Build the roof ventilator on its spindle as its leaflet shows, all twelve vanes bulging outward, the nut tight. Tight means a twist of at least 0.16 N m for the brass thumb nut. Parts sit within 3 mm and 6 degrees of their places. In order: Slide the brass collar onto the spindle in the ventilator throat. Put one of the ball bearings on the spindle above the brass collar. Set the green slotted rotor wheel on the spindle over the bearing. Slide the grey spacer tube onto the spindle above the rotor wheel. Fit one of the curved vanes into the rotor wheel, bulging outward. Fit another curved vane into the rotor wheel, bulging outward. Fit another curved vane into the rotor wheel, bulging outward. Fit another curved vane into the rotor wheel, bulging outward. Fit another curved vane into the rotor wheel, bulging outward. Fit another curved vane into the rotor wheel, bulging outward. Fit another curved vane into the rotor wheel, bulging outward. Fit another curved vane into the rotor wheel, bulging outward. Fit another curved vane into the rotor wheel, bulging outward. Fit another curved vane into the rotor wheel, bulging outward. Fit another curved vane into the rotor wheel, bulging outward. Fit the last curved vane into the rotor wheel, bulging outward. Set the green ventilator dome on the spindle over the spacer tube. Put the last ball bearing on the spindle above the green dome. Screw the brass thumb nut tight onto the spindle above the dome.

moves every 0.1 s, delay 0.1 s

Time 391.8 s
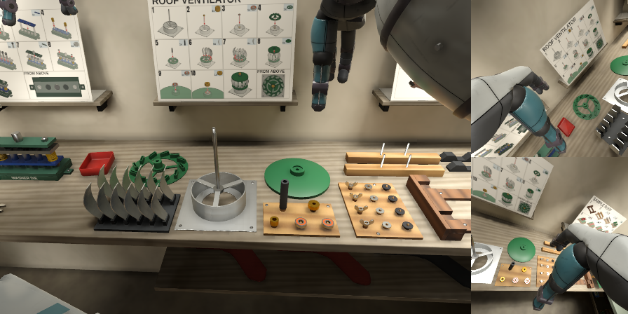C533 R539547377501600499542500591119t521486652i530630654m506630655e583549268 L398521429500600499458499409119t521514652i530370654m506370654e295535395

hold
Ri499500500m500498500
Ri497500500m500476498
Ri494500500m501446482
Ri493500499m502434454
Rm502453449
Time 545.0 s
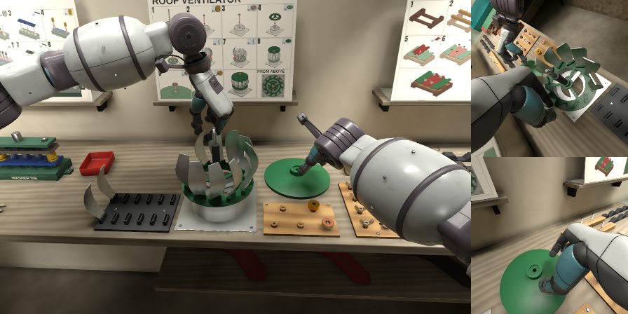C533 R552627431465585540575500566038t521518653i522598654m508554593e587578280 L478596431465591523413460528002t521458653i524425655m509445583e370555395

L474478492500490501500m500499504
Re501500500 L457489493500485501500m500500503e460492493
L447497493500484501500m500500503e450495490
L444505493500484501500m500501503e447500488
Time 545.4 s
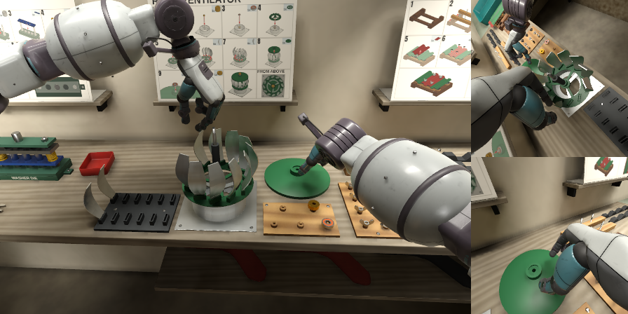C533 R552627430465585540575500566038t521518653i522598654m508554593e587577280 L469587427462590519410459517006t521461653i524423655m509445590e362551393

L446508492500485501500
L448515491500487502500
L449519490500489501500
L450522490500491501500
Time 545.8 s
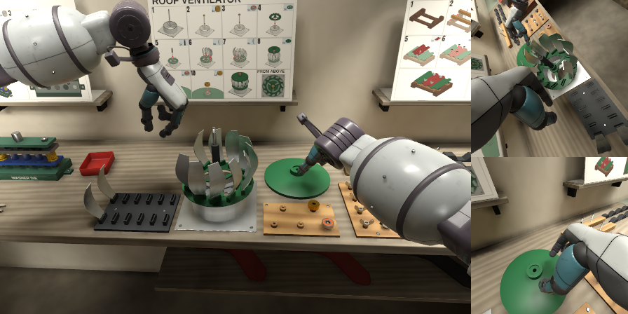C533 R552627430465585540575500566038t521518653i521598654m508554593e587577280 L446591424457590511410457497006t521461653i524423655m509446593e341552388

L450524490499492501500e454511479
L451525490499492501500
L453524490500492501500
L459527492500494501500
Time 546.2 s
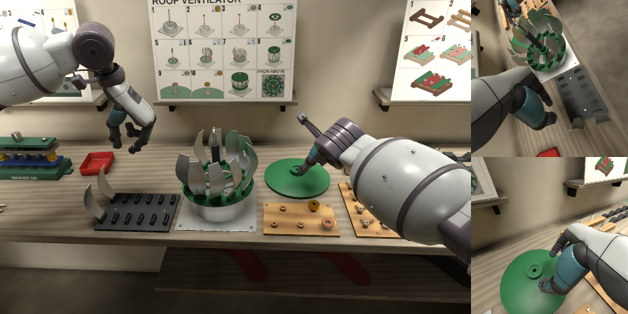C533 R552627431465585540575500566038t521518653i522598654m508554593e587577280 L425600420455589506411457486006t521461653i524423655m509446593e321558379

L467528495499496500500
L479527498499498500500
L488522500
L495513500
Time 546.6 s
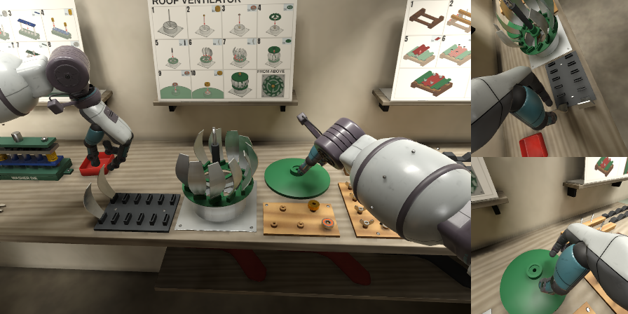C533 R552627430465585540575500566038t521518653i522598654m508554593e587577280 L411611417455589503412456480006t521461653i524423655m509446593e309564371

hold
hold
hold
hold
Lt500498500i500503500
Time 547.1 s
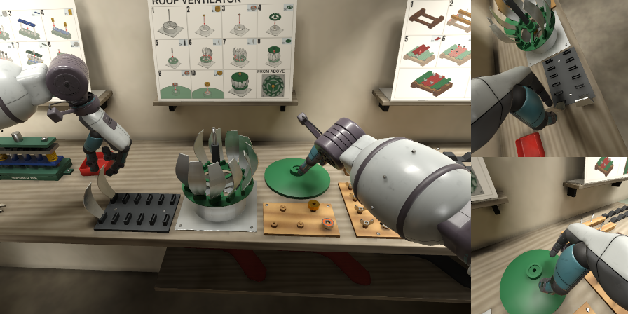C533 R552627430465585540575500566038t521518653i522598654m508554593e587577280 L410615417455589503412456480006t521461653i524423655m509446593e307565371

Lt500495500i500506500
Li501506500
Lt500495500i501507500
Lt500496500i501507500
Lt500496500
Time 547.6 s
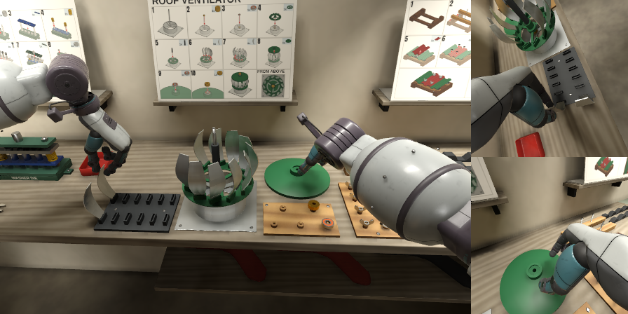C533 R552627430465585540575500566038t521518653i521598654m508554593e587577280 L410615417455589503412456480000t521456653i524429656m509446593e307565371

L500498500t500496500
L500488500t500499500i500503499e502493501
L502475500t500496498i501507498m500500499e502488501
L505461500t501493497i502510497m500500496
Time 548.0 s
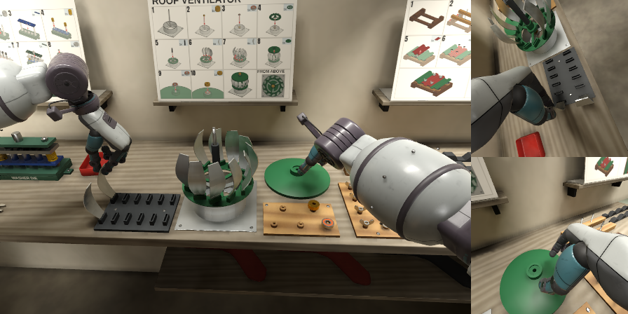C533 R552627431465585540575500566038t521518653i522598654m508554593e587577280 L410613417455589503412456480000t522453654i525433656m509446593e308564371

L511455499501499499500t501490496i502512496
L523460500502498496500t501490497m500500496
L535470501504498492500t501489497m500500496
L545482502505497488500m500500496e516493510
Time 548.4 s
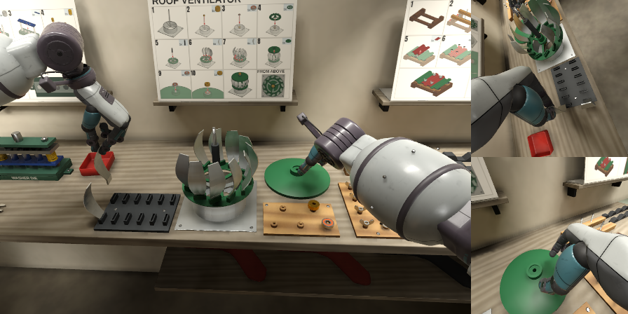C533 R552627430465585540575500566038t521518653i521598654m508554593e587577280 L415597417457590504411459478000t521453653i525436655m509446589e311559373

L549490502506497486500m500500496e514496509
L550493502507497486500e513499509
L550495502508497486500m500500496e515502510
L548498501507497487500e516502510
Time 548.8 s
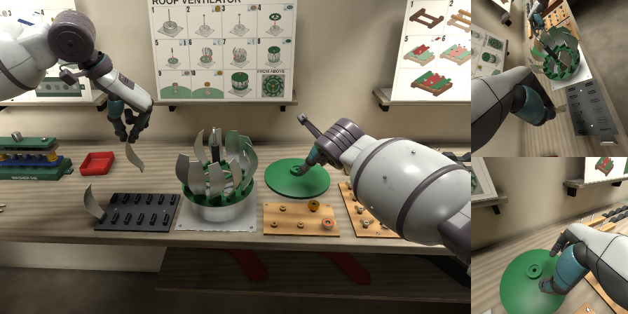C533 R552627430465585540575500566038t521518653i522598654m508554593e587577280 L435591418473596510407477472000t521452653i525436655m509446584e318557378

L545502500507497489500e516503510
L537505499506498493500m500499498
L527507498505499497500
L514505499
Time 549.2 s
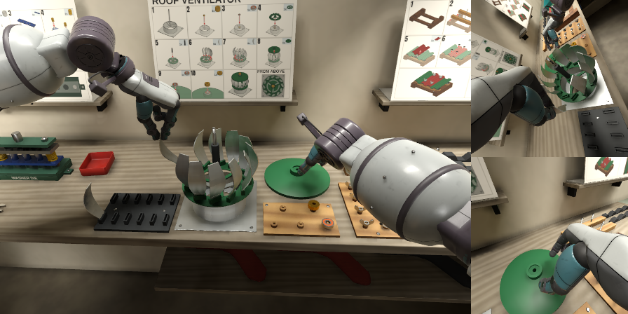C533 R552627431465585540575500566038t521518653i522598654m508554593e587577280 L454591418486597518406493467000t521452653i525436655m509446580e326557382

hold
hold
hold
L500501500500500499500
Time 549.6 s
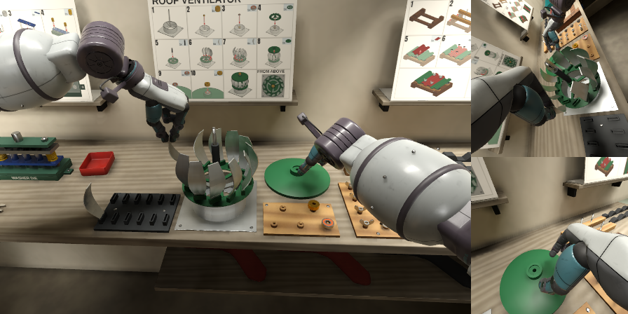C533 R552627431465585540575500566038t521518653i522598654m508554593e587577280 L457592418487597520406494466000t521452653i525436655m509445579e329557383

L503502500
L504503500
L505503500
L505503500
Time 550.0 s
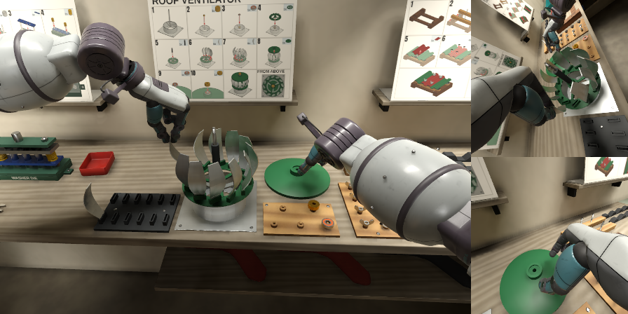C533 R552627430465585540575500566038t521518653i521598654m508554593e587577280 L458593418487597520406495466000t521452653i525436655m509445579e329558384

L505503500501501499500
L505503500
L505503500
L504504499
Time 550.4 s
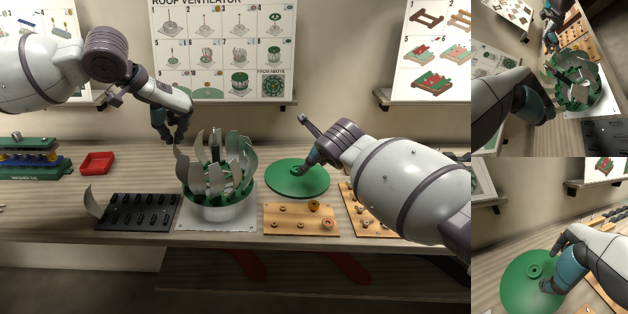C533 R552627430465585540575500566038t521518653i521598654m508554593e587577280 L460594418488597521406496467000t521452653i525436655m509445579e330559384

L503505499
L503504500500500501500
L505502500500500504500
L506500500500500506500
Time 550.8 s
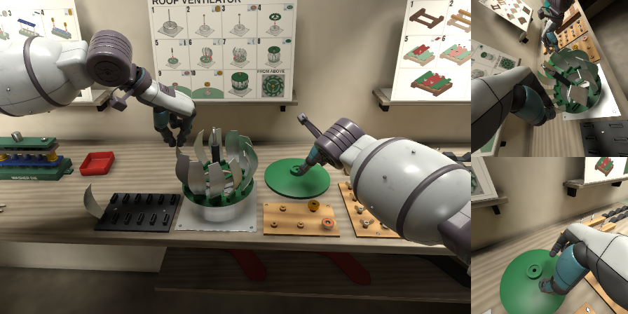C533 R552627430465585540575500566038t521518653i522598654m508554593e587577280 L462596418488597521406495467000t521452653i525436655m509445579e331559385

L508499499500500506500
L507499499499500506500
L507499500499500507500e519488505
L507499500499500507500
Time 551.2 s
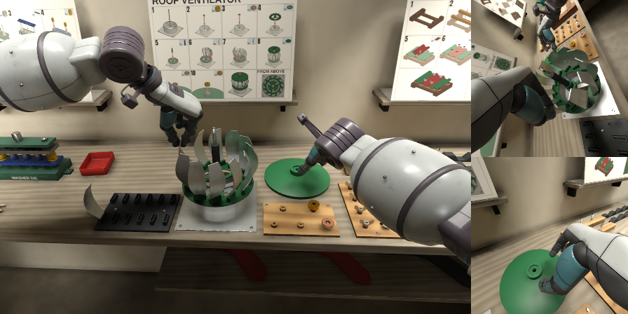C533 R552627430465585540575500566038t521518653i522598654m508554593e587577280 L464596418480596520406487467000t521452653i525436655m509445579e338557387

L508499500499500507500
L507500500499500506500
L506500503497500505500
L505500505495500504500
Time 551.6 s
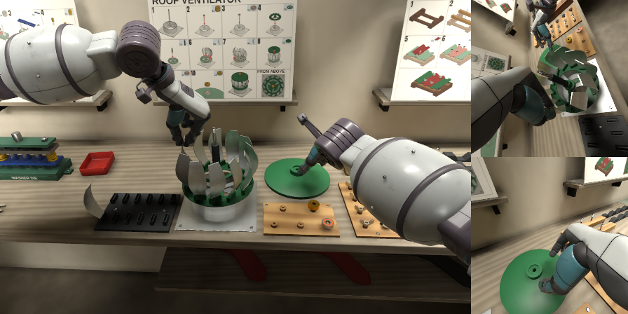C533 R552627430465585540575500566038t521518653i522598654m508554593e587577280 L467595418471594519408478467000t521452653i525436655m509445579e346553390

L505501506494501504500
L504502506494501503500
L502502506494500502500
L502502506494500502500
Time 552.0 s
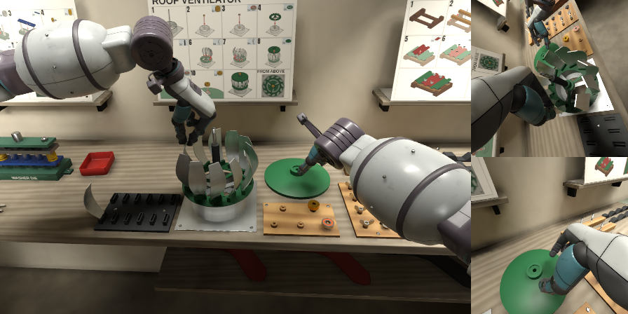C533 R552627431465585540575500566038t521518653i522598654m508554593e587577280 L468596420466593512409470470000t521452653i525436655m509445579e352552391

L501502506495500502500
L501503506496500501500
L501504506496500501500
L501504505496500501500
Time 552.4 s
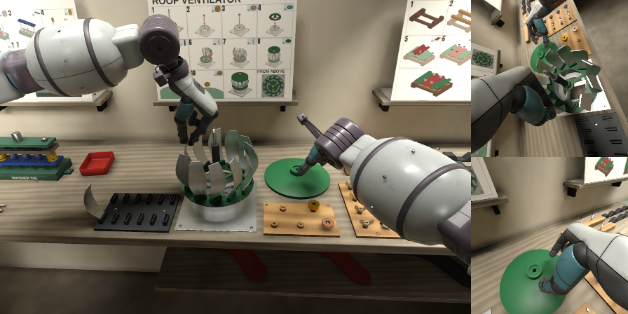C533 R552627430465585540575500566038t521518653i522598654m508554593e587577280 L469597422464593505410466472000t521452653i525436655m509445579e355553392

Lt503489497m500499499
L500500501
hold
hold
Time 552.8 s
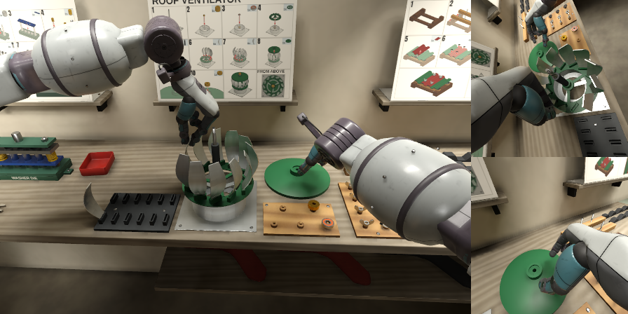C533 R552627431465585540575500566038t521518653i522598654m508554593e587577280 L469598423463593501410464474000t522452653i525436655m509444578e356554393

L503501504500508500500
L506502508500515500500
Re500500501 L508502510500518500500e510503502
L509502509500518500500e510501502
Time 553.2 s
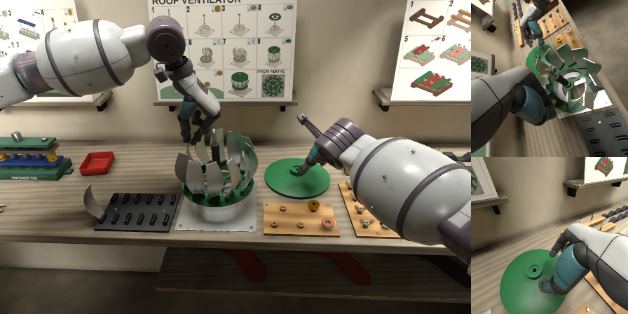C533 R552627430465585540575500566038t521518653i522598654m508554593e587577280 L470598425463593506408464486000t522452653i525436655m509444578e358555393

Re500503500 L509501508500519500500
L510501507500519500500
L510501507500518500500
L510501506500517500500
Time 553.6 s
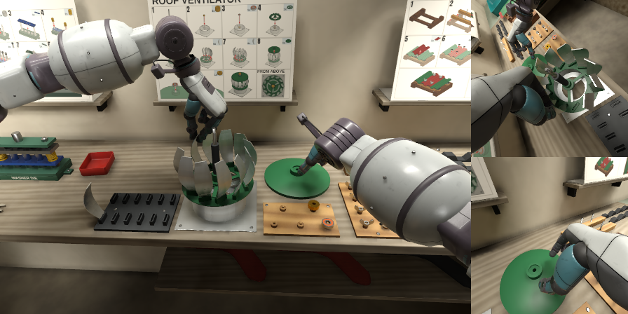C533 R552627430465585540575500566038t521518653i522598654m508554593e587578280 L474598429466593516407464511000t522452653i525436655m509444578e363556394

L506500504500511500500
hold
hold
L500501500
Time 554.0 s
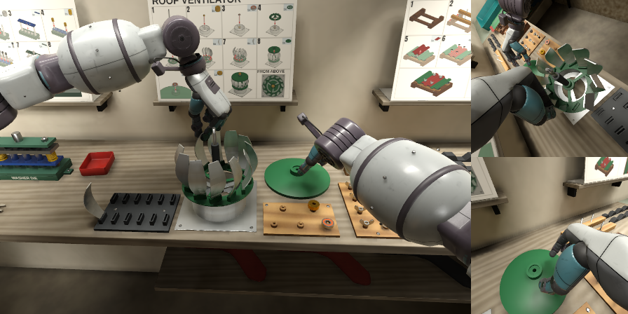C533 R552627431465585540575500566038t521518653i522598654m508554593e587578280 L477598430469593520409465523000t522452653i525436655m509444578e367557395

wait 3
L500501500
hold
hold
L502501501500503500500t501495498i501505498
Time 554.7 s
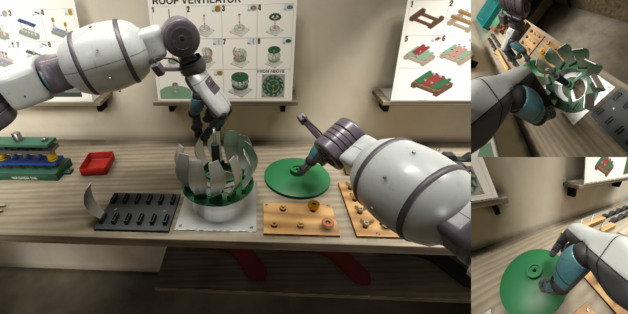C533 R552627430465585540575500566038t521518653i521598654m508554593e587578280 L477598430469593520409464523000t522452653i525436655m509444578e367557395

L503501502500506500500t500501500i500501500
L503501501i500499500
hold
Lt501500500i500499500
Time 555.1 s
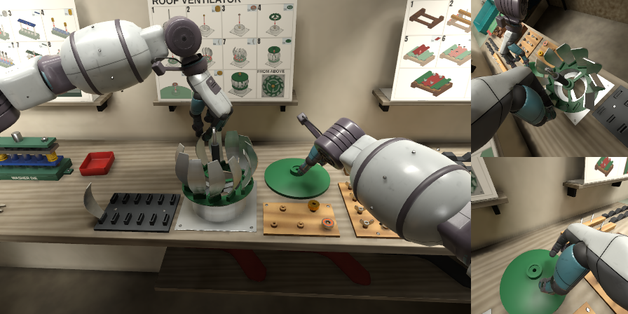C533 R552627430465585540575500566038t521518653i522598654m508554593e587578280 L478599431470593521411464528000t522454653i525435655m509444578e368558395

Lt501501500i500499500
Lt500505500i499495500m500500501
L500498500t500509499i499489499m500501506
L502488499i499490500m500500507
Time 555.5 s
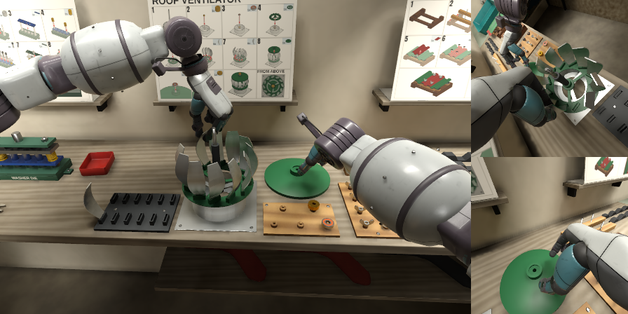C533 R552627430465585540575500566038t521518653i522598654m508554593e587578280 L478599431470593521411464528000t522456653i525433655m509444579e368558395

Re500500500 L502476497t499503500m500503506e503486499
L492472494500496501500m500502506e494483497
L477477492500491502500t500498501m500500506e480486495
L460487492500486502500m499499506e464492493
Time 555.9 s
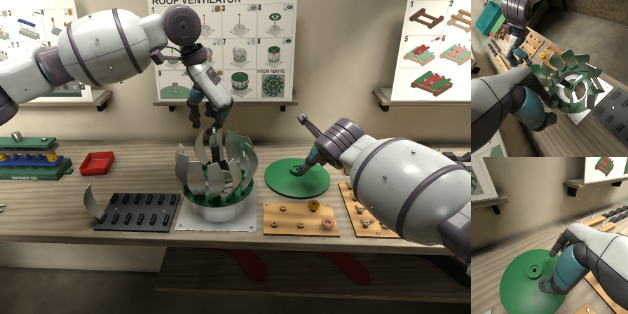C533 R552627431465585540575500566038t521518653i522598654m508554593e587578280 L477591430469593521410464526007t521462653i524423655m509447587e368554394

L451496493501484502500t500499500m500500503e456495491
L447503491500484503500m500500502e453499489
L449506486500486503500
L452511481500488502500
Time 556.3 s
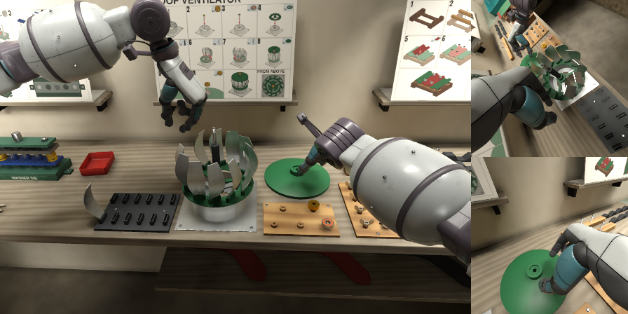C533 R552626431465585540575500566038t521518653i522598654m508554593e587578280 L458588426462591515408461507006t521461653i524423655m509446592e351551391

L455515477500490502500
L457518474499492502500e457509483
L459519472499494502500e457508481
L460520471499494501500e458509479
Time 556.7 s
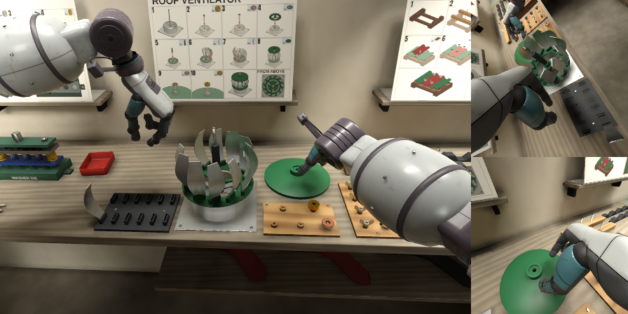C533 R552627430465585540575500566038t521518653i521598654m508554593e587578280 L439594417458590509409459493006t521461653i524423655m509446593e332555384

L459520471499493501500e459509477
L459520471499493501500
L460520473500494501500
L465523479500495501500
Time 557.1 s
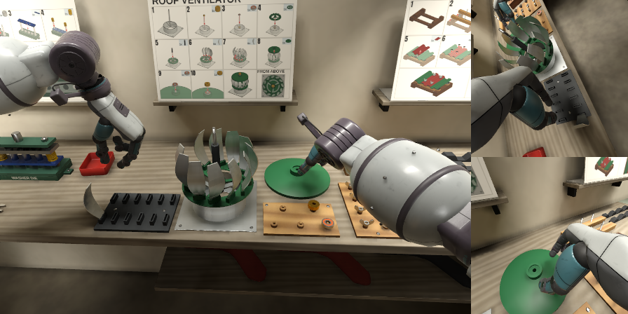C533 R552627430465585540575500566038t521518653i522598654m508554593e587578280 L422602405456590505411458484006t521461653i524423655m509446593e314559375

L473526485499497501500
L482525493
L490522498
L495513501
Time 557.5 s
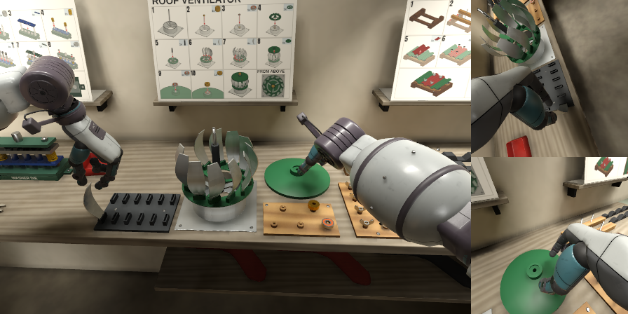C533 R552627430465585540575500566038t521518653i522598654m508554593e587578280 L410612398455589503412457480006t521461653i524423655m509446593e302564366

hold
hold
hold
hold
hold
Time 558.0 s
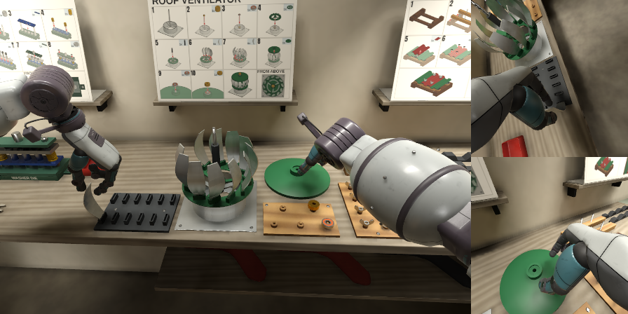C533 R552627430465585540575500566038t521518653i522598654m508554593e587578280 L409615398455589503412457480006t521461653i524423655m509446593e301565365

L500499500
hold
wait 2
Lt500496500i500504500
Lt500495500i500505500
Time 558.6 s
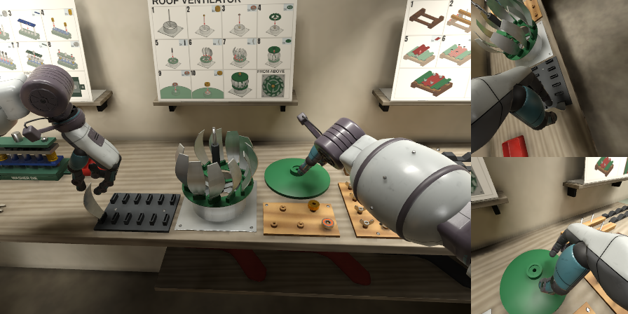C533 R552627430465585540575500566038t521518653i522598654m508554593e587578280 L409615398455589503412457480006t521461653i524423655m509446593e301565365

Lt500495500i500506500
Lt500495500i501506500
Lt500495500i501506500
Lt500495500i501506500
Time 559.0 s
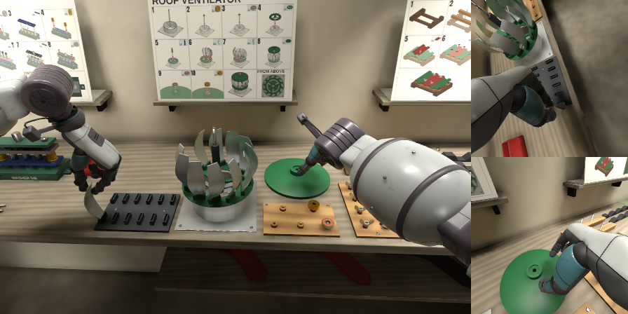C533 R552627430465585540575500566038t521518653i522598654m508554593e587578280 L409615398455589503412457480000t521454653i524430655m509446593e301565365

L500493500t500495500e500494500
L501481500t500498499i500504499
L503466500t501494497i501507497m500500497
L507456500t501491496i502511496m500501496
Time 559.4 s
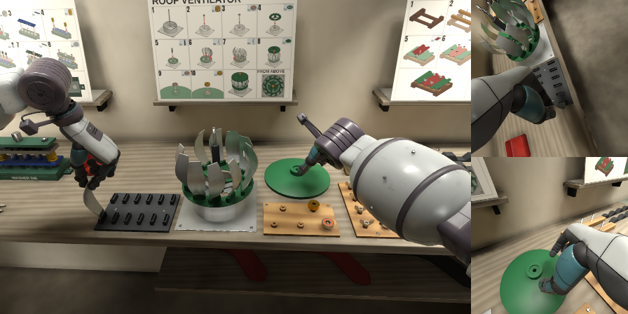C533 R552627431465585540575500566038t521518653i522598654m508554593e587578280 L409610398455589503412457480000t521452654i525433656m509446593e301563365

L515455508499499498500t501490496i502510496
L526465519497498495500m500500496e521486516
L534478529496498492500t501491497m500500496e526490519
L538489534495499490500m500500496e526496519
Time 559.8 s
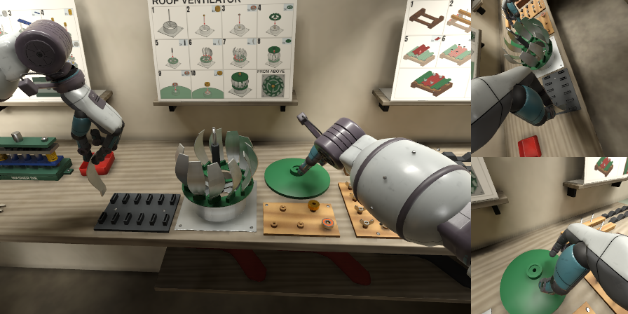C533 R552626430465585540575500566038t521518653i522598654m508554593e587578280 L417594403460592500410461480000t522451652i525434655m509446588e307558370

L539495536495499489500m500500496e525501518
L539496537496498488500e525503517
L539496536496498488500m500500496e526505518
L539496536496498488500e528505517
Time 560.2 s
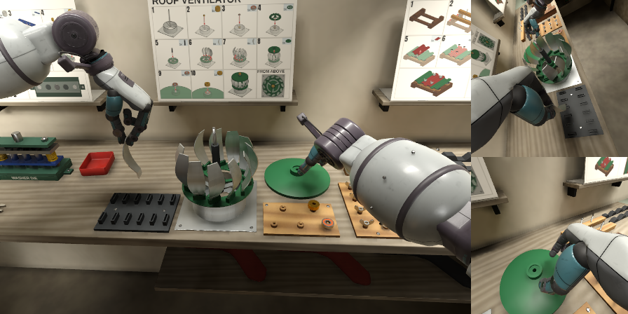C533 R552627431465585540575500566038t521518653i522598654m508554593e587578280 L434591417474596493406473480000t522451652i525434655m509446583e319557378

L539499532496499490500m500499497e529505516
L539502525495499492500e531506516
L536505515495500495500e529506514
L530508506496500497500m500499499e524505511
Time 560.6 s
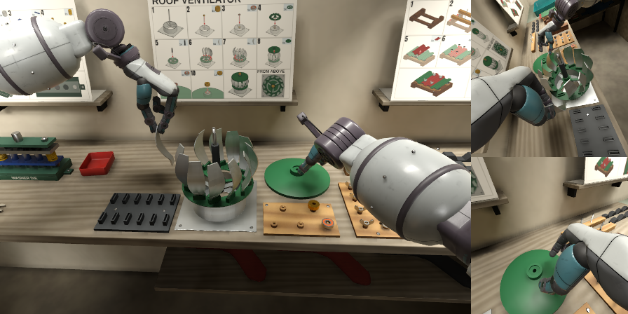C533 R552627431465585540575500566038t521518653i522598654m508554593e587578280 L450590428487598484403484481000t522451652i525434655m509445580e332559385

L520507502e516504507
L509502500500500499500e507501503
Le500500500
hold
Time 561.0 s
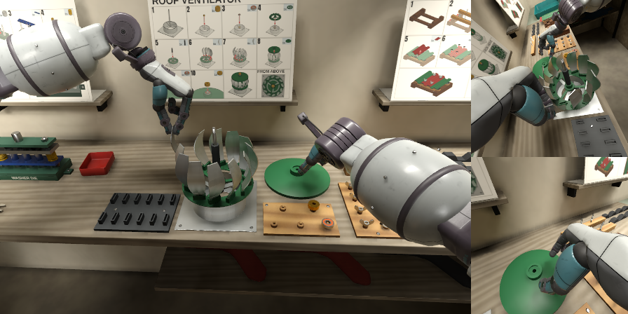C533 R552627431465585540575500566038t521518653i522598654m508554593e587578280 L458592429488598482403485481000t522451652i525434655m509444579e339560388

hold
L501501500
L503503500500500499500
L504504500500501498500
